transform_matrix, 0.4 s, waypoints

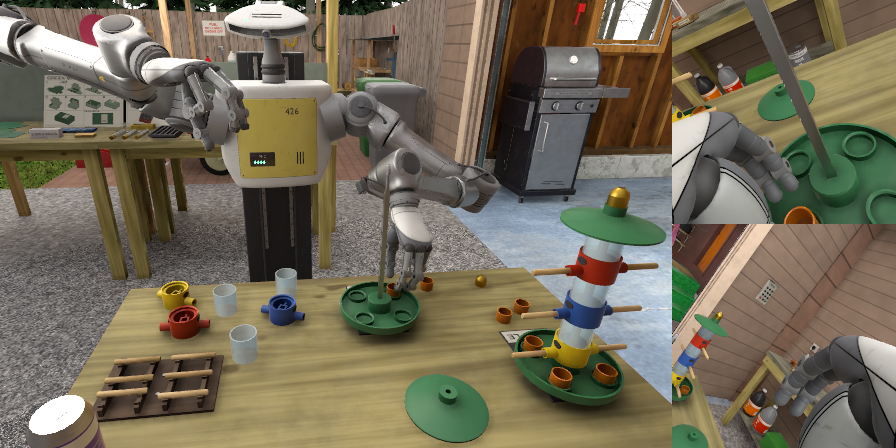R 581 -112 384, 35 36 -86, 60 62 50, 60, tips 12 13 134, 26 89 136, 7 89 135, -11 43 72. L 559 205 70, 3 -18 -98, -98 -19 0, 37, tips 14 -24 134, 26 -77 136, 7 -77 136, -11 -43 70. Base. Camera 1238 -66 513, -89 19 -41, 20 98 1
right matrix: -0.714 0.604 0.354 0.581 0.701 0.616 0.360 -0.112 -0.001 0.505 -0.863 0.384; gripper: 0.060; thumb: 0.012 0.013 0.134; index: 0.026 0.089 0.136; middle: 0.007 0.089 0.135; ring: -0.011 0.043 0.072
left matrix: 0.183 -0.983 0.034 0.559 -0.965 -0.186 -0.183 0.205 0.186 0.000 -0.983 0.070; gripper: 0.037; thumb: 0.014 -0.024 0.134; index: 0.026 -0.077 0.136; middle: 0.007 -0.077 0.136; ring: -0.011 -0.043 0.070
base: 0.000 0.000 0.000

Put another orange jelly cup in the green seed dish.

right matrix: -0.714 0.604 0.354 0.581 0.701 0.617 0.359 -0.111 -0.002 0.505 -0.863 0.384; thumb: 0.013 0.013 0.134; middle: 0.007 0.090 0.135
left matrix: 0.023 -1.000 0.004 0.613 -0.997 -0.024 -0.069 0.339 0.069 -0.003 -0.998 0.069; gripper: 0.042; thumb: 0.014 -0.021 0.134; index: 0.026 -0.080 0.136; middle: 0.007 -0.079 0.136; ring: -0.011 -0.043 0.071
